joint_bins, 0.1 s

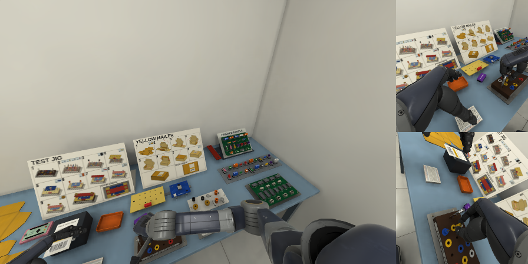R joints 20 43 -90 98 21 -65 38, 402 83 68, 0 0 -100, 74 67 0, 0, tips 16 35 124, 16 55 126, 6 45 64, -10 42 58, -22 41 52. L joints 100 38 -77 95 89 -77 -27, 412 304 147, 0 -56 -83, -94 29 -19, 96, tips 15 12 123, 21 -106 124, 4 -106 125, -13 -107 122, -28 -104 102. Torso joints 651. Base. Camera 117 -29 715, 80 -30 -53, -35 -94 0

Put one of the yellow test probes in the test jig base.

128 127 127 127 127 130 128 0 128 128 128 128 128 128 128 128 128 128 128 128 128 128 128 128 128 128 128 128 128 128 255 128 128 128 128 128 128 128 128 128 128 128 128 128 128 128 128 128 128 128
